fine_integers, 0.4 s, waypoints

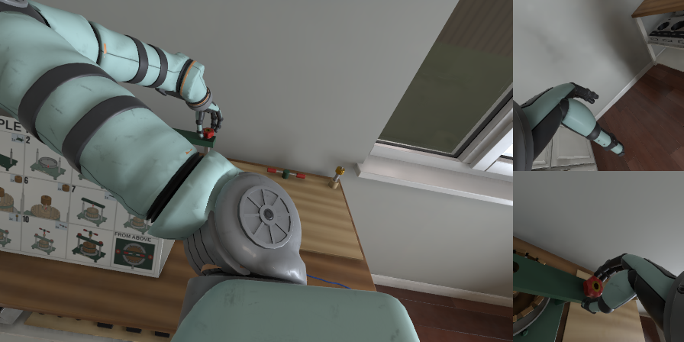R 228 -655 1010, 0 -1 -100, -42 -91 1, 43, tips 12 11 104, 18 67 106, 4 67 105. L 396 398 1072, 0 0 -100, -100 0 0, 81, tips 13 10 103, 18 -89 104, 3 -89 105. Base. Head -85 38. Camera 87 -85 1344, -3 -79 -62, -98 -9 17
22811,-65501,101023,30609,-6756,27,4302,1208,1141,10417,1811,6690,10552,370,6716,10541,39572,39755,107197,22175,-22189,-25,8060,1270,1030,10332,1784,-8900,10427,347,-8949,10526,0,0,0,-14829,6627

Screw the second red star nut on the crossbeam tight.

22670,-65427,100960,31117,3936,59,4313,1211,1048,10414,1811,6694,10553,372,6725,10541,39497,39703,107238,22186,-22200,-11,8060,1270,1030,10332,1784,-8900,10427,347,-8949,10526,-5,1,2,-14817,6627
